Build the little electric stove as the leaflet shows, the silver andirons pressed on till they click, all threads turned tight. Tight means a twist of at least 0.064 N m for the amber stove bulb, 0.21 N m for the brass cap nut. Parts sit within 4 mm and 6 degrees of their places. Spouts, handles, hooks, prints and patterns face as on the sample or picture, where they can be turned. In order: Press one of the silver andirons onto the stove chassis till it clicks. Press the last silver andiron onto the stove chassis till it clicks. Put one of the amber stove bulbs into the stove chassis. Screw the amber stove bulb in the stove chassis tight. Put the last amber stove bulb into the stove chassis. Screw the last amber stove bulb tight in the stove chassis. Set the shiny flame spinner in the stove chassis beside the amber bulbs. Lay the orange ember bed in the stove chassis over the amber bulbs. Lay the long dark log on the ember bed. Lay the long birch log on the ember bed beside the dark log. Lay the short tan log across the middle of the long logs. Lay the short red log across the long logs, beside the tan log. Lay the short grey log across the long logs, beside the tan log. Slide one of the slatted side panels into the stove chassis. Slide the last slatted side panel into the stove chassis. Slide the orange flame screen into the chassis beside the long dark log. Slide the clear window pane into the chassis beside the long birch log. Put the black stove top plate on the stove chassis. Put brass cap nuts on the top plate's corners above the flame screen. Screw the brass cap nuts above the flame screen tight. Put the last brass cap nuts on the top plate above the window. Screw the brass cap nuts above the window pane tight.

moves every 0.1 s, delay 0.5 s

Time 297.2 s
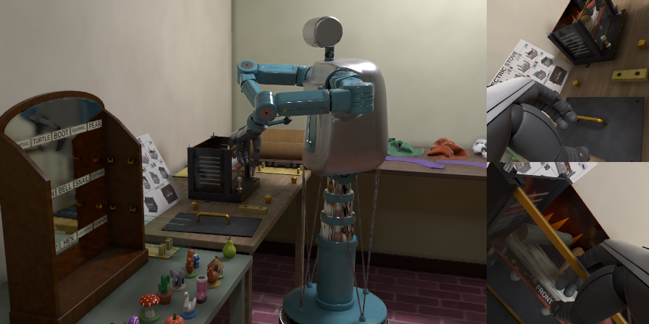C513 R494622816496599514402493519015t515532624i524562625m508562625e502541865 L503601684500600500559500419034t515478624i524429625m506429625e585547667

R473485529498485499500 L473532516499472501500
R464495540497482499500t500494500i500506500m500506500 L476528515499471501500
R460498542497482498500t500488500i500512500m500511500 L479523514500471501500
R458496540497483498500t500487500i500512500m500512500 L484518511500472501500
R457495538498485499500e526502541 L488512507500472501500
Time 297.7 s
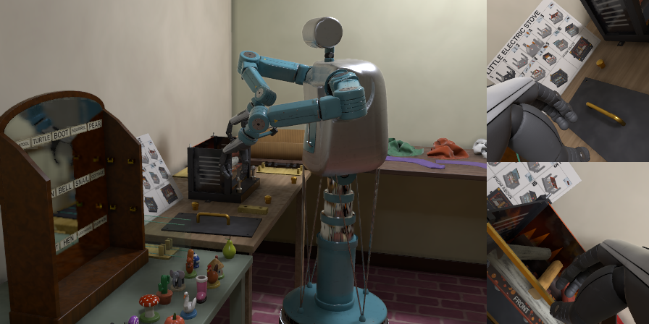C513 R492606818495599513402493516016t515532624i524562625m506563625e504531871 L491615691501600500586499448034t515478624i524429625m506429625e580551667

R456496538498486499500 L492506506500471501500
R457500538498485499500e518511526 L494503505500471501500
R459505539498484498500e513515520 L495503505500471501500
R462513541498482498500e508513513 L496504506500471500500
R465518540498481498500e503517507 L496507507500472500500
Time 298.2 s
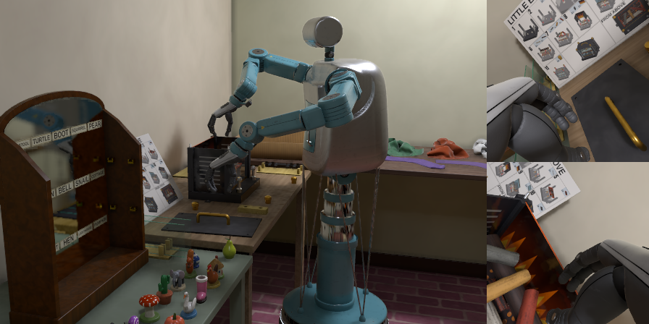C513 R472603837496600507401497487039t515520624i524574625m506574625e515528901 L480628698501600500600499496034t515478624i524429625m506429625e569557670

R469522538499482499500e498525503 L496509509499472500500
R476523531499485499500 L495511510499472500500
R485522521499489500500 L495512512500472500500e472513521
R492517511499494500500 L495514512500472500500
R497509504 L494515513500472500500
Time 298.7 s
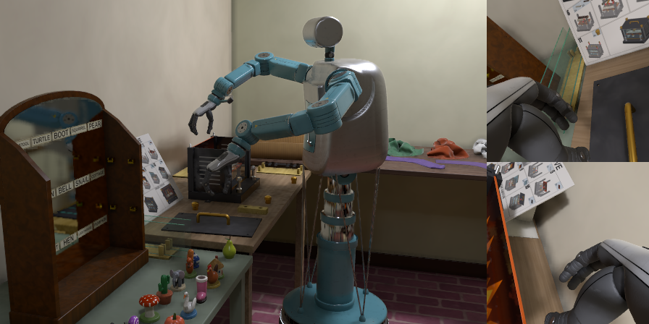C513 R451606857498600502409499459043t515518624i524575625m506576625e524533913 L478630701500600500589500546034t515478624i524429625m506429625e562562674

L494517514500473500500
L495518514500473500500
L496519511500478500500
L497519507500486500500
L499516503500494500500
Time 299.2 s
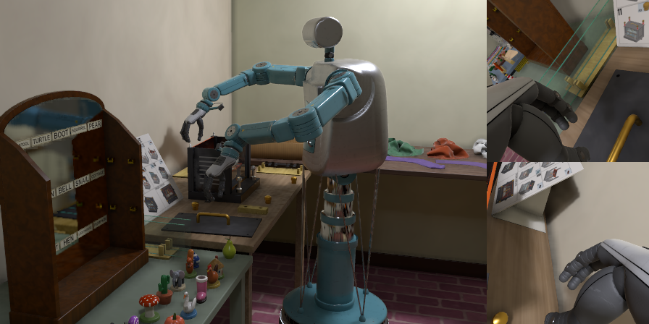C513 R442616869500600499418500443043t515518624i524575625m506576625e522544913 L475636707500600500555500583034t515478624i524429625m506429625e548570683

L500509501
hold
hold
hold
hold
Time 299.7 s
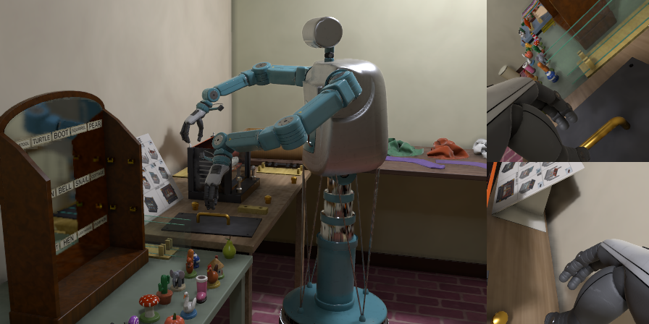C513 R442616869500600500418500443043t515518624i524575625m506576625e522545913 L473646712500600500521500598034t515478624i524429625m506429625e538579697

L500507501t500499500i500501500m500502500
L500515501t500496500i500504500m500504500
L500519501m500504500
L500516500499500500500t500496500i500504500m500504500e498504507
L500510500t500497500i500504500m500504500e498501504
Lt500497500
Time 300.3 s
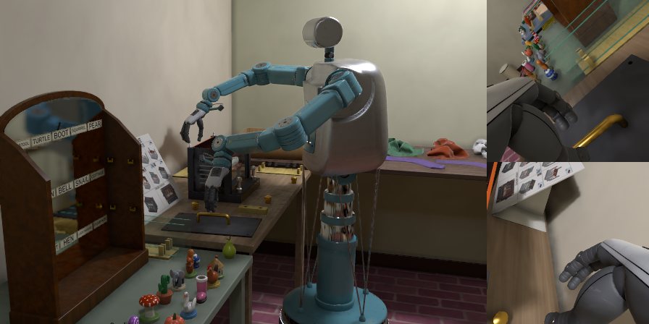C513 R442616868500600500418500443043t515518624i524575625m506576625e522545913 L473647712500600500521500598034t515478624i524429625m506429625e538580698

Lt500497500
Lt500497500i500501500m500502500
Lt499500500i500501500
Lt499497500i500504500m500504500
Lt500496500i500504500m500504500
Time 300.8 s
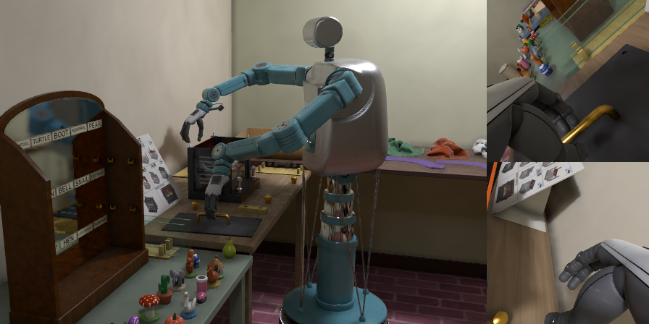C513 R442616868500600500418500443043t515518624i524575625m506576625e522544913 L473654712500600500521500598023t516473624i524435625m506435625e537582701

Li500504500m500504500
Lt500496500i500505500m500504500
Lt500496500m500505500
Li500501500m500499500
Lt500498499i500502499m500502499
Lt501490497i499506498m499506497
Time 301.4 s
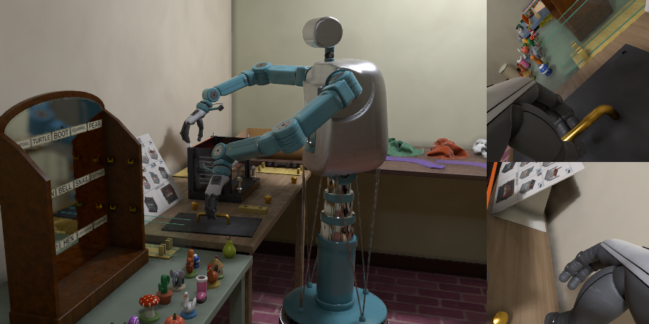C513 R442616868500600500418500443043t515518624i524575625m506576625e522544913 L473654712500600500521500598015t515469624i524439625m506439625e537582701

Lt502482493i498511496m499510495
Lt502480492i498511496m499511495
Li498511496
hold
hold
hold
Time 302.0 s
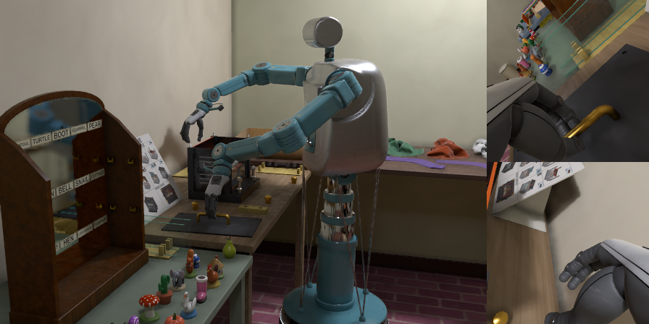C513 R442616868500600500418500443043t515518624i524575625m506576625e522544913 L473654712500600500521500598008t515465624i524442625m506442625e537582701

hold
hold
L500498501
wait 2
L499499500
hold
L500494500
L500486501
L498473505500504500500
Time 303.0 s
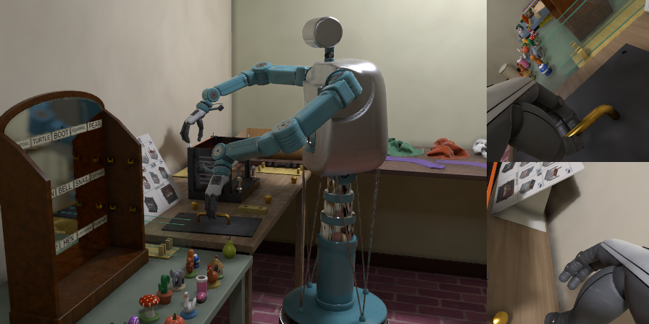C513 R442616868500600500418500443043t515518624i524575625m506576625e522544913 L473655713500600500521500598005t515464624i524444625m506443625e537583701

L497459512500509500500
L496451518500513500500
L495449521500516500500e495478491
R500500500 L495450523500517500500e494477493
L495450523500517499500e493477495
L494450524501517499500e492478498
L494450525501518500500e493480499
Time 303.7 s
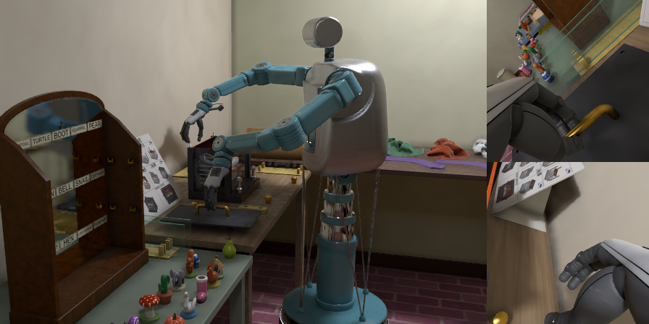C513 R442616868500600500418500443043t515518624i524575625m506576625e522544913 L472645715500600500527500596005t516464624i524443625m506443625e537579699

L495451526500518500500e492479501
L495453528500518500500e490478504
L495456531500518500500e489479507
L496459535500519500500e488481511
L497463539500519500500e487483514
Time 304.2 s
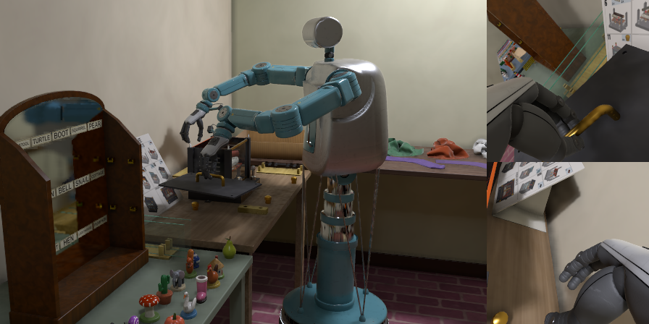C513 R442616868500600500418500443043t515518624i524575625m506576625e522545913 L469619727500600500554500584005t515464624i524443625m506443625e534568695

L497469543500519500500e486486518
L498479547500518500500e485490522
L500488551501516500500e485494526
L503494554501516500500e485497529
L504497554500516500500e486498530
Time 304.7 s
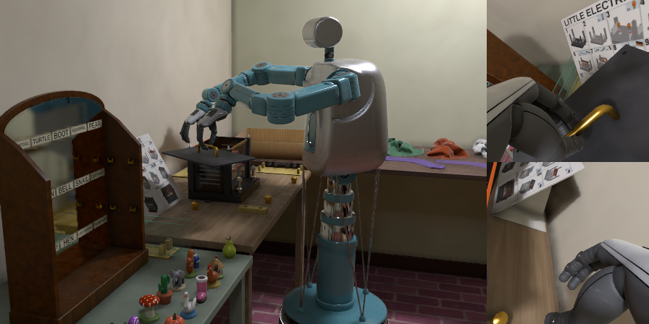C513 R442616868500600500418500443043t515518624i524575625m506576625e522544913 L466597742500600500579500562005t515464624i524443625m506443625e529558698

L506499554500516500500e488499530
L507499553500517500500e490499530
L509498553500517500500e491498531
L510499553500518500500e492499531
L510499553501518500500e494499531
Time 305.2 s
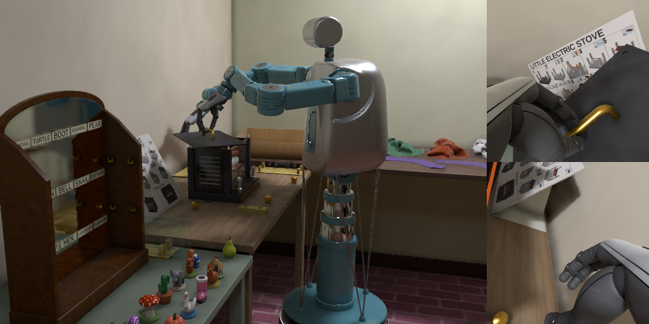C513 R442616868500600500418500443043t515518624i524575625m506576625e522544913 L466587767500600500594500534005t515464624i524443625m506443625e521553710

L511500552501518500500e496500530
L511500549501517500500e497499530
L511502546500516500500e498500529
L508503537500513500500e499500524
L505505523501508501500
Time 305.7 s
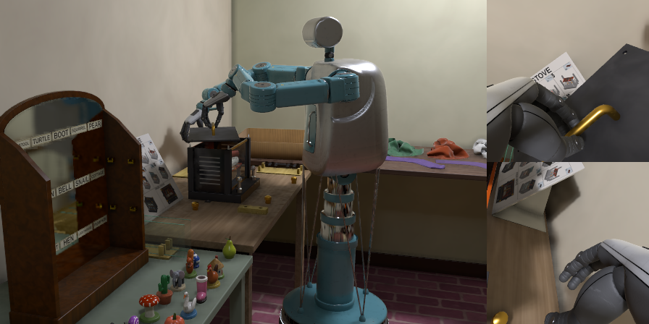C513 R442616868500600500418500443043t515518624i524575625m506576625e522545913 L469587795500600499600500504005t515464624i524444625m506443625e515553727

L503506510501504501500
L501507503
L500505501
L500502500
Li497511495
